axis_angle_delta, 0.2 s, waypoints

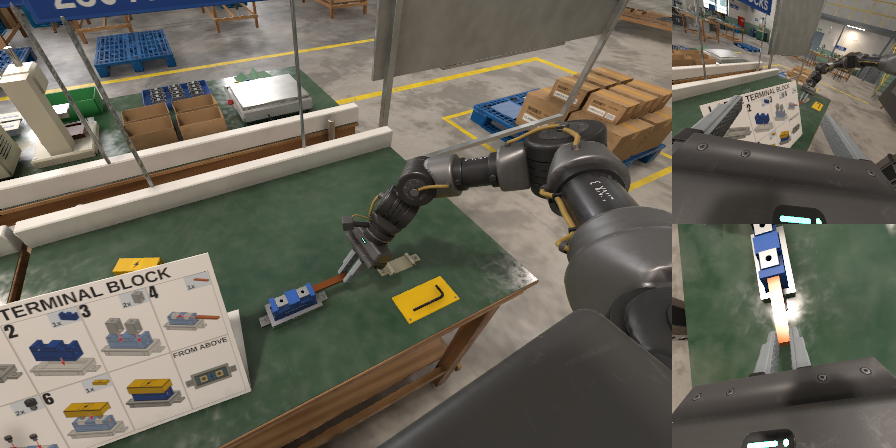R 501 -275 878, 2 57 -82, 100 -3 1, 16. L 408 409 1172, 43 -90 -10, -90 -44 4, 110. Head -29 46. Camera 121 -39 1510, 61 -33 -72, -48 -88 0

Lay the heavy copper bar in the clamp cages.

right position: 0.0 0.6 0.0; rotation: 0.99 0.04 -0.17 0.1; gripper: 0.8
left position: 0.0 0.0 0.0; rotation: 0.07 -0.06 -1.00 0.1
head: 0.1 -0.1
